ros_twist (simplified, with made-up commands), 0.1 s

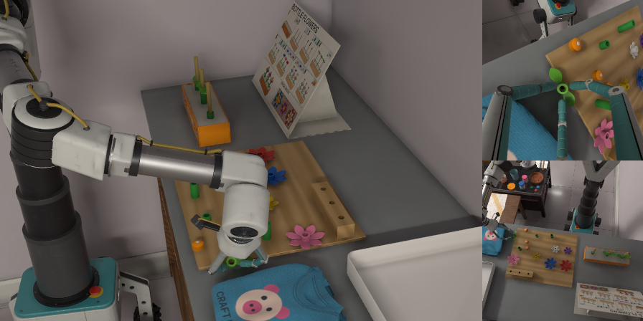R 474 -499 831, -6 57 -82, 80 51 30, 31, tips 0 -22 199, 19 10 199, -19 11 199. Base. Camera 401 -1555 1709, 8 85 -52, 99 -13 -5

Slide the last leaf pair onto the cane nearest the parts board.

twist: {linear: {x: 0.004, y: 0.024, z: -0.023}, angular: {x: 0.00, y: 0.00, z: 0.00}}
gripper: {position: 0.031}
thumb: {thumb_x: 0.000, thumb_y: 0.000, thumb_z: 0.000}
index: {index_x: 0.000, index_y: 0.000, index_z: 0.000}
middle: {middle_x: 0.000, middle_y: 0.000, middle_z: 0.000}
cmd_vel: {linear: {x: 0.000, y: 0.000}, angular: {z: 0.00}}
